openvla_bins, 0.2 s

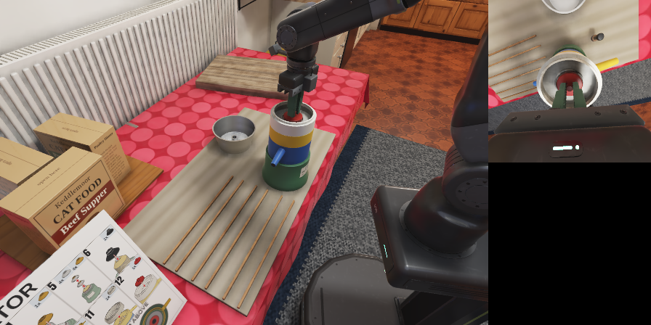R 138 -144 755, 1 73 69, 68 -51 53, 12. Base. Camera 687, 0 -72 -69

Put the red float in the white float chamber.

128 130 129 128 128 128 18 128 128 128
